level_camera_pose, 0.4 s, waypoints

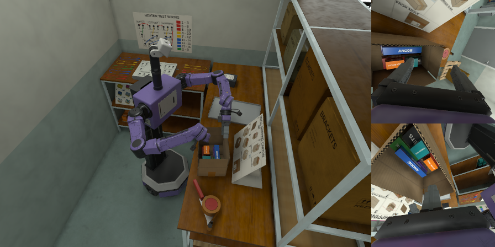R 101 1019 843, 21 87 46, -91 0 41, 0. L 228 993 858, -3 78 -62, -4 -62 -78, 94. Base. Camera 1276, -1 72 69, 100 1 0
R525755461521587546409500541000 L557748464497578438496438422094 B500500500

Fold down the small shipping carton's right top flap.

R529757436535580549418501557000 L555748487497577436496436423094
